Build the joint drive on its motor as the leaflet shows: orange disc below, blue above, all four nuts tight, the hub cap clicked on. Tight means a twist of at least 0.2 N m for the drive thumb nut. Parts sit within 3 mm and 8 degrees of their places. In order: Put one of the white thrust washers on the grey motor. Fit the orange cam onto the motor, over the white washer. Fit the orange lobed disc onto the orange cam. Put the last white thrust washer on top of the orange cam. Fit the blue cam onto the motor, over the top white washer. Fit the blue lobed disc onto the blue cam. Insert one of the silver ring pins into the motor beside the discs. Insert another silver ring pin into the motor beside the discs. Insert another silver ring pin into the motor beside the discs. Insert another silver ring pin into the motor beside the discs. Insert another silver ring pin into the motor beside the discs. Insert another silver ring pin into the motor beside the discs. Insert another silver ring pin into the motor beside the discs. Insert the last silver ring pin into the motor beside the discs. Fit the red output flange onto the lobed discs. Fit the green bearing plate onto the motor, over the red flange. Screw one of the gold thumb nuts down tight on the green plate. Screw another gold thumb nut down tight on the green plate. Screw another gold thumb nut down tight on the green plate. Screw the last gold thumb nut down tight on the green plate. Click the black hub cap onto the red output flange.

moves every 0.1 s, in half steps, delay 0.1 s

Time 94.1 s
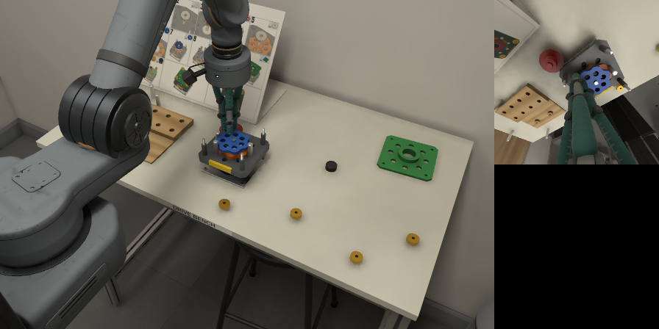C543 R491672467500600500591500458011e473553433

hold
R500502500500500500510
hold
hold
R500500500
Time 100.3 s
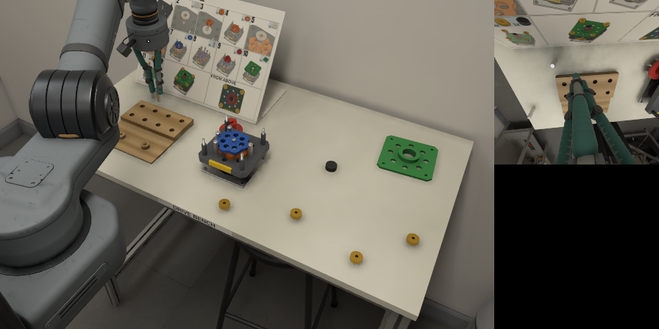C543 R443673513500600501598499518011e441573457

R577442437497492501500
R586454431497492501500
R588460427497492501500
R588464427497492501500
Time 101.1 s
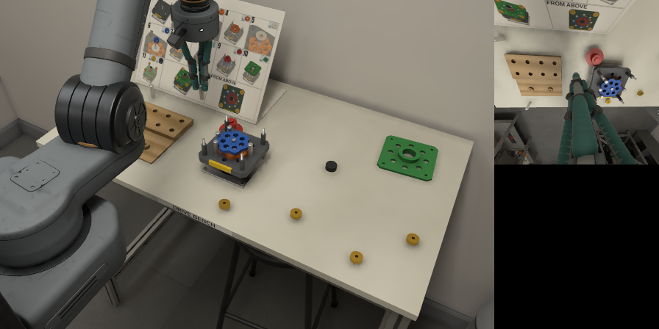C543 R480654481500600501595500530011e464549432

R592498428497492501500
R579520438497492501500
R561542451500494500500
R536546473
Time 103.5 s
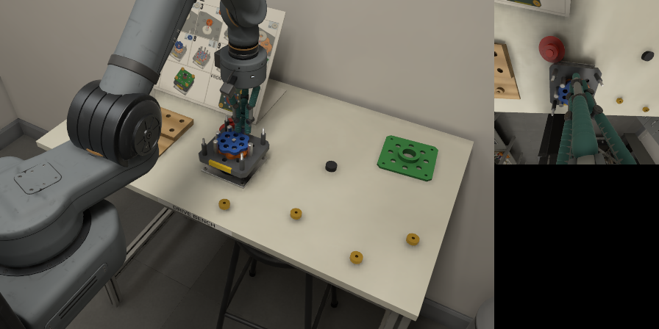C543 R499672466500600500593501536011e480555430

hold
hold
R500500500
hold
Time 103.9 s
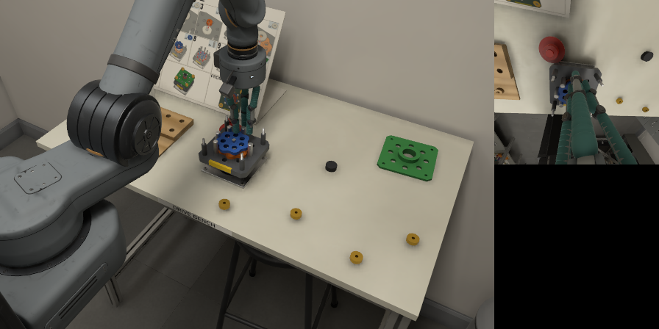C543 R499672466500600500593500536021e479555430

hold
R496488500
R491464499
R467448500500500500503
R430448499
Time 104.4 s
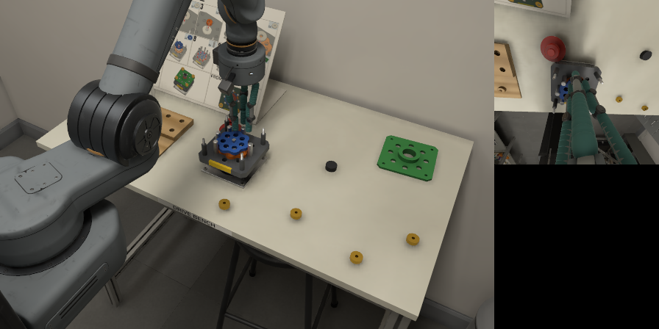C543 R498667466500600500593500536021e476551427

R397462499e439466485
R380482500
R375498500
R372508501
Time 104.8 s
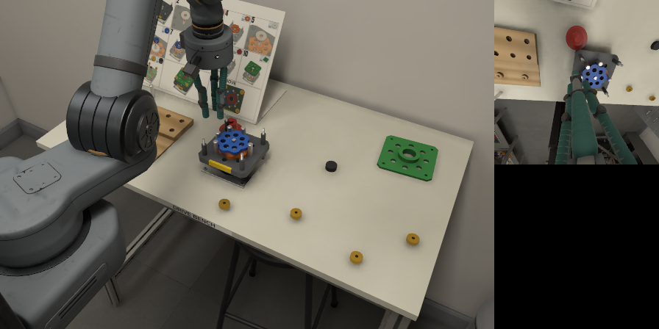C543 R475660466501600501593499536024e461544426

R371512499
R371514499
R372514501
R373514499
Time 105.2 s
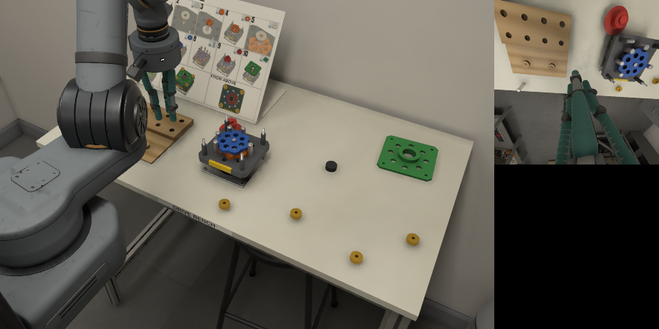C543 R447662467501600500593499536024e444543429

R373516499
R373520499
R380526500
R391532500501498503500
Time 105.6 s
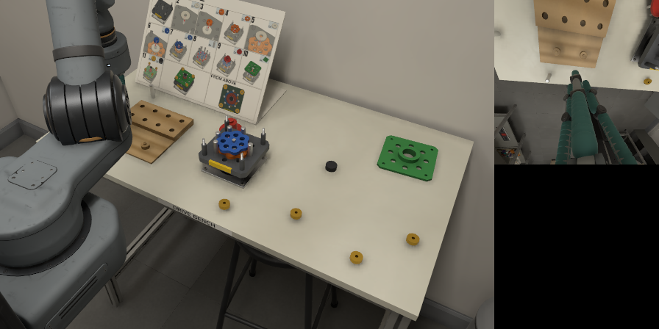C543 R417667467501600500593499536024e426545434

R416536499
R448536500501500503500
R476526501
hold
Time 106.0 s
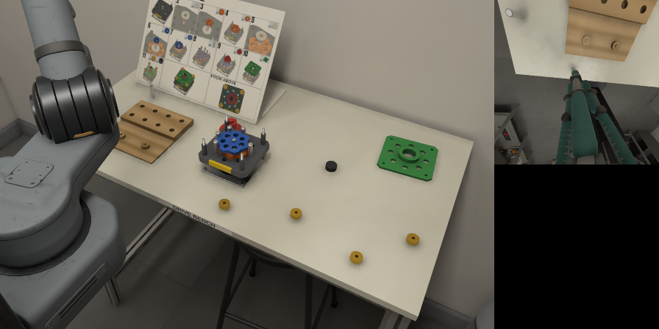C543 R404675467500600500593500536024e416551438

R500502500
hold
R500500500
R500510500
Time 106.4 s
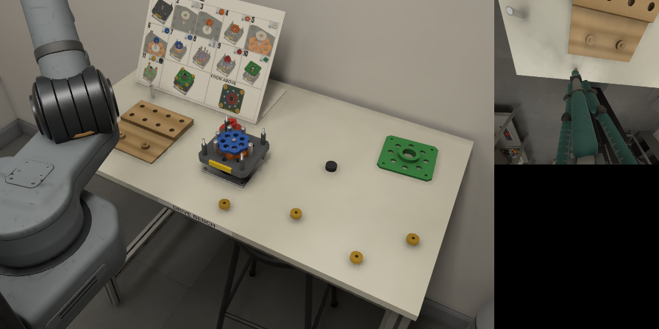C543 R404675467500600500593500536024e416551438

R501526498
R501538498
R500536500
R500526500
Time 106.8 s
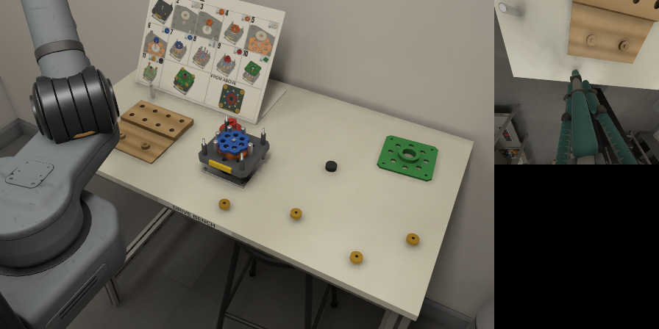C543 R404682467500600500593500536024e414555442

hold
hold
hold
R500500500500500500483
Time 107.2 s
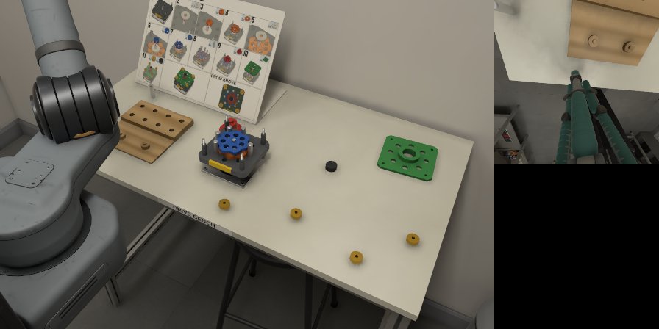C543 R404683467500600500593500536024e414556443

hold
hold
hold
hold
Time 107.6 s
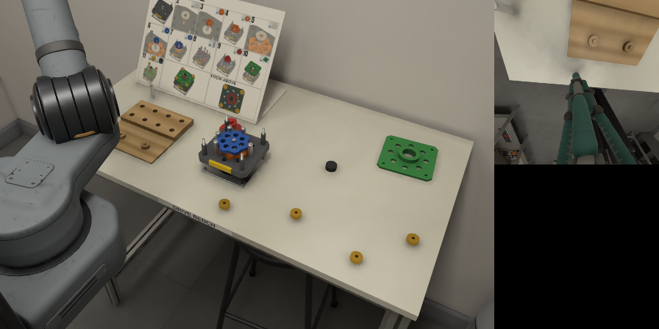C543 R404683467500600500593500536011e414556443

hold
hold
R500500500500500500504
R503488499
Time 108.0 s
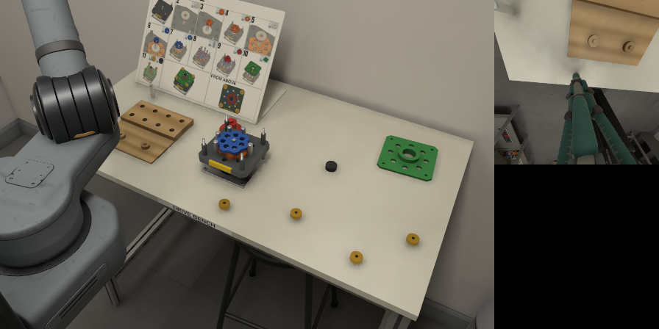C543 R404683467500600500593500536011e414556443

R506464499
R526442493
R556430486
R584430482
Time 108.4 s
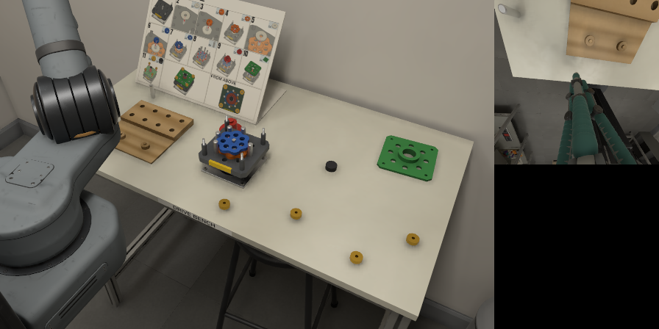C543 R408674466500600501593500536011e421548436

R604440477
R613452474
R617460474
R620466474
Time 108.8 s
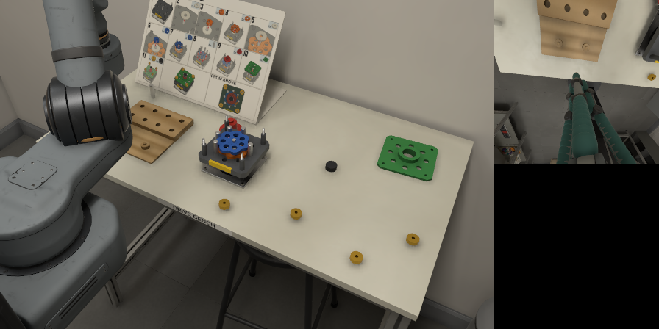C543 R430662461499600501593501536011e439539424

R620470474
R621472472
R620472474
R622478475
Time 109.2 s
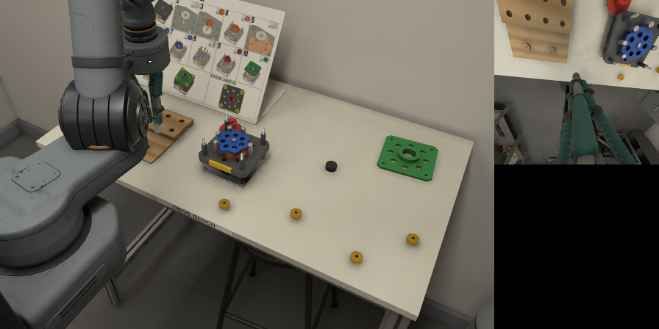C543 R456655454499600500593501536011e455536414

R623488473
R615506475
R598530479
R570546487
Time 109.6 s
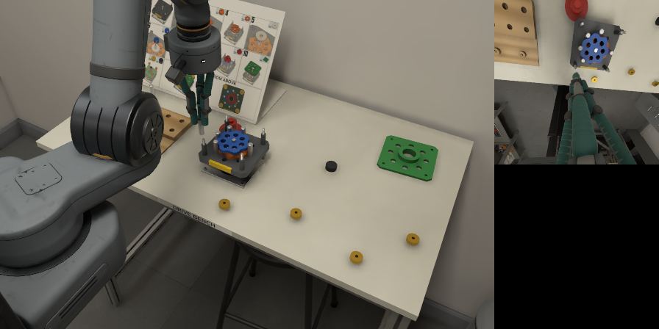C543 R483655448499600500593501536011e469538410

R536548494
R510534499
R500514500
hold
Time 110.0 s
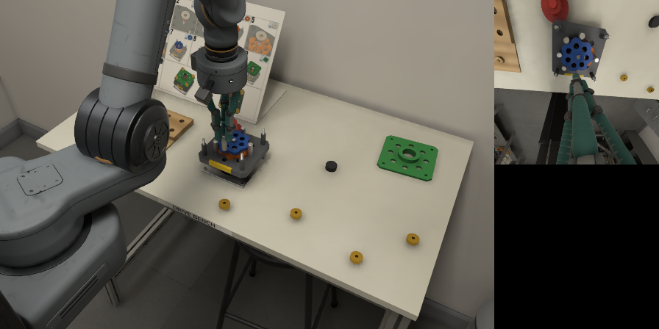C543 R488663447499600500593501536011e473542414

hold
hold
R498504499
R498506499498500499500
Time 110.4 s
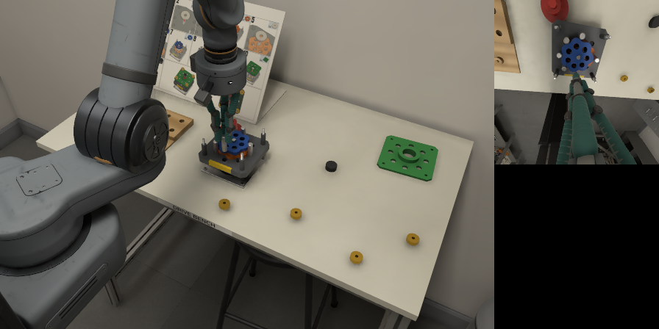C543 R488663447500600500593500536011e473542414

R498514499
R500522500
R500526500
R500522500
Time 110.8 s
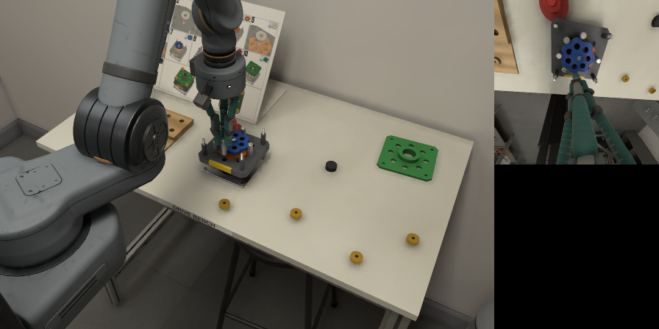C543 R488667447500600499593500536011e474544417

R500518500
R500514500
R500514500
R500512500
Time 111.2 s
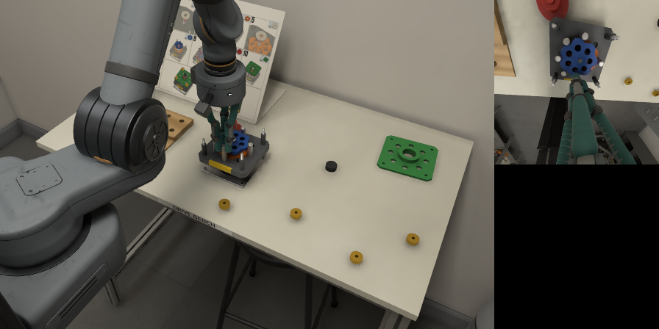C543 R488670447500600499593500536011e475546419

hold
R500502500
hold
hold
hold
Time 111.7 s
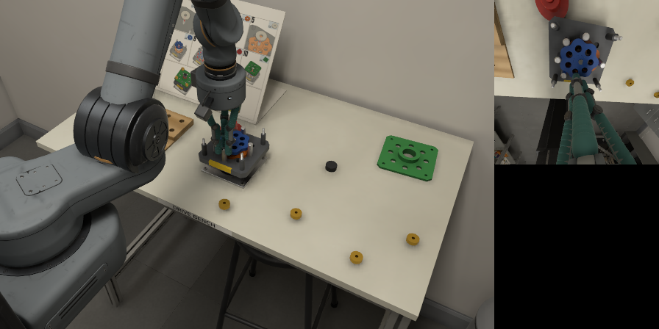C543 R488672447500600499593500536011e475546420

R500500500500500500510
hold
hold
hold
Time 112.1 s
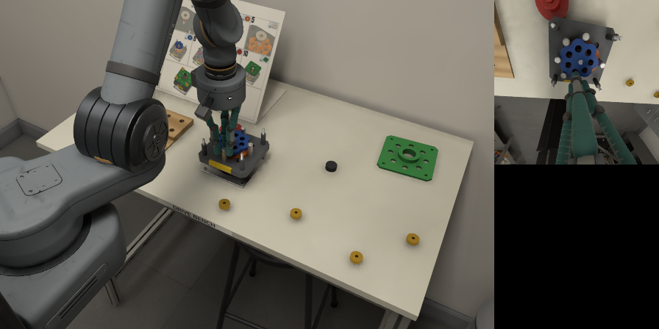C543 R488672447500600499593500536021e475546420

R499488502
R498466503
R488446516
R472434537502500501500
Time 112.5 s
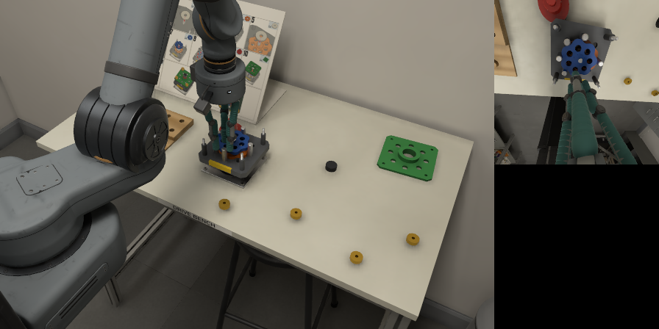C543 R486663449500600500593500536021e473543417

R454442563503500499508
R440464585503500499500
R431488596
R429504599502500501500
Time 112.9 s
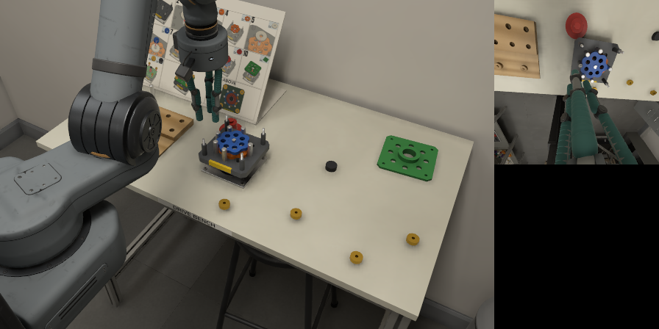C543 R474656467500600501593499536029e463542422

R429512599504500500500
R430516598
R430518598504500500500
R431520599506500501500
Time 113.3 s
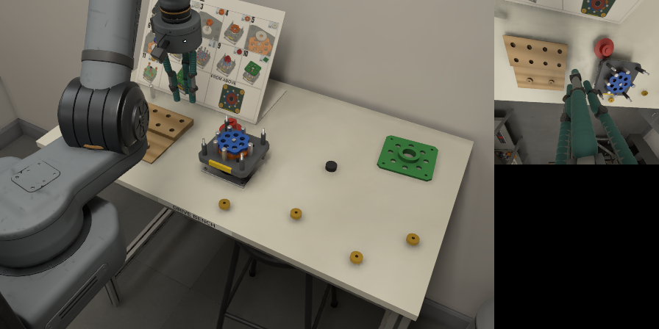C543 R459660489500600503593499536029e454551437

R431520599507500500500
R431520599
R430524598506498499500
R432528597507498500500
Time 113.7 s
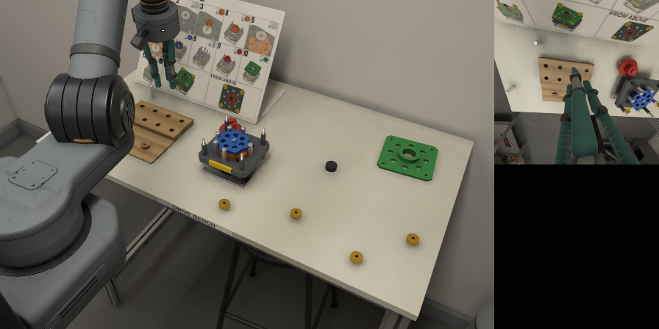C543 R446664507500600505593498536029e443564451

R436532592
R445536584
R457538565504500500500
R475538541
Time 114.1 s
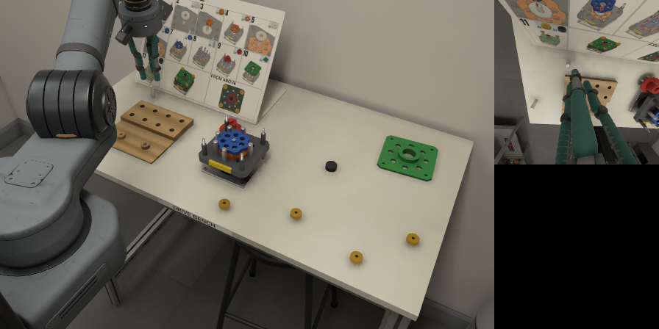C543 R434672524500600506593498536029e433584462

R491526522504500500500
R501512510504500500500
R501502506
hold
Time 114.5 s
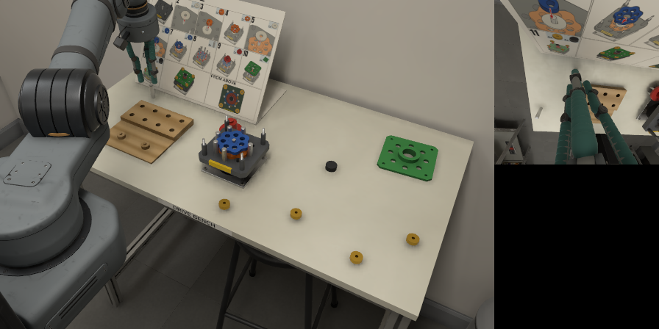C543 R433675527500600508593497536029e432589463

hold
hold
R500494500499520502500
R500484500501542503500
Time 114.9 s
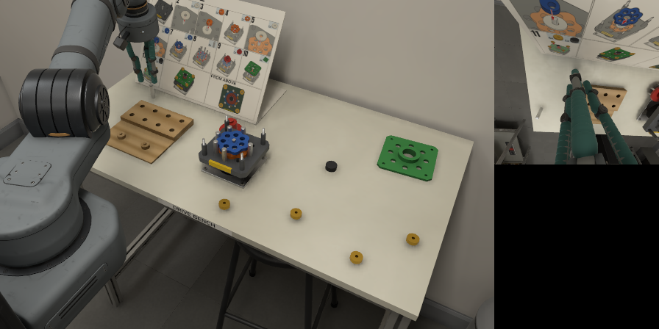C543 R433674527500600508597498526029e432589463

R500478500500558504500
R501476498500566507500
R500480500501558506500
R500484500501542503500
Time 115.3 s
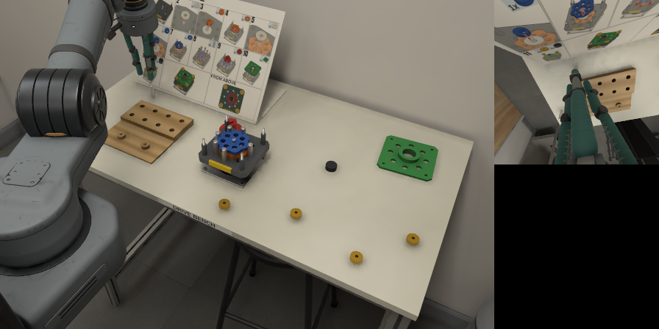C543 R433670527500600509599501483029e432585463

R500492500499522502500
R500498500
hold
hold
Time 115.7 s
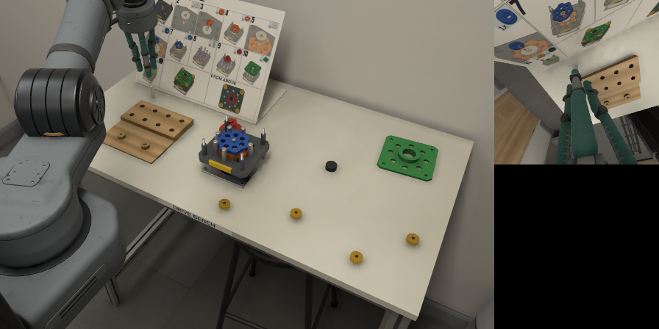C543 R433669527500600509597502477029e431585463

R500518500
R500536500
R502550501
R503556502
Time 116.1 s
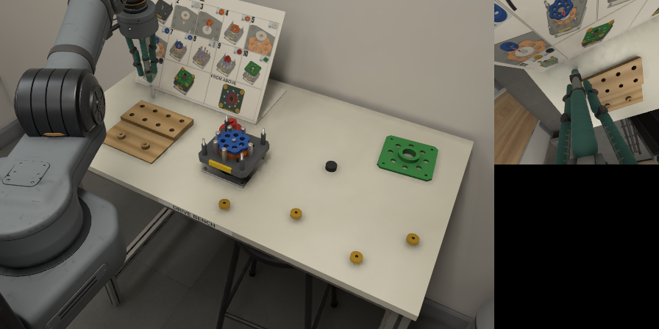C543 R433677527500600508597502477029e431588463

R503548502
R501534503
R499516502
hold
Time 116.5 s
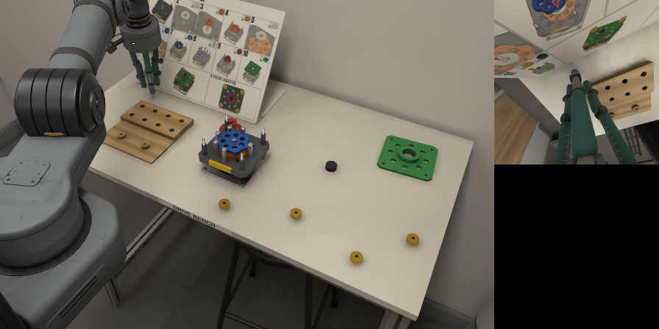C543 R433683527500600508597502477029e432594464

hold
hold
hold
R500500500500500500478
hold
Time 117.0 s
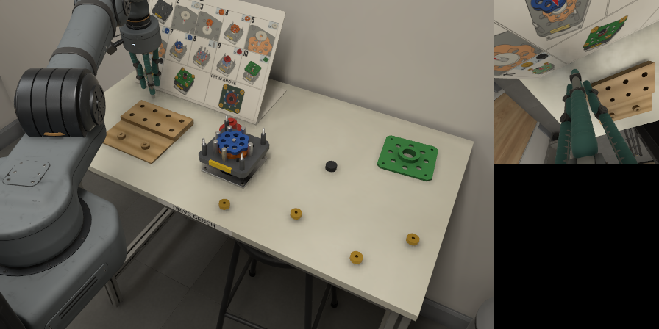C543 R433683527500600509597502477028e432593464

hold
hold
hold
hold
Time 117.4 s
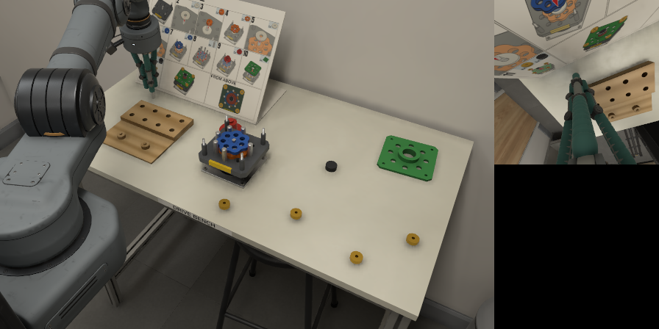C543 R433683527500600509597502477011e432593464

hold
hold
R504488498500500500504
R509468494
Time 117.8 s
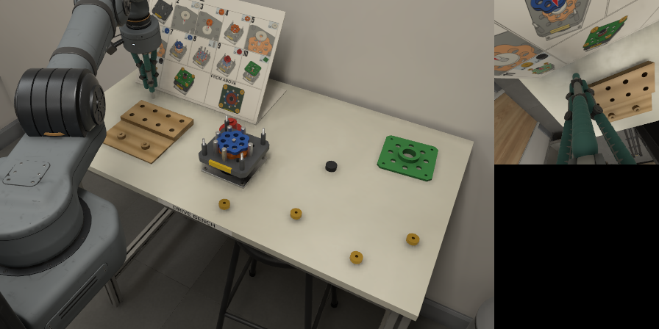C543 R434682527500600509597502477011e432592464

R524452477498498499500
R547444454497494501500
R569444435497492501500
R581450423496490500500
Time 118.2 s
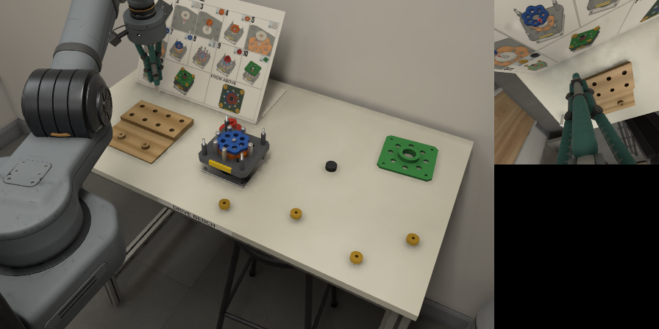C543 R445670517500600509598501482011e439574458

R583458420494490499500
R584464418493490500500
R584466418493490500500
R587468417496490500500
